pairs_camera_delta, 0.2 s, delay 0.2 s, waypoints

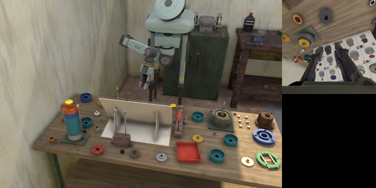R 18 -61 1816, -22 95 24, 82 31 -48, 35. Base. Camera 1142, 0 -85 -53

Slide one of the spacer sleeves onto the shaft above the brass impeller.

position x=+101 y=+24 z=+8 rotation rx=-1.2 ry=-1.0 rz=-0.2 | base forward=+0 left=+0 turn_left=+0.0
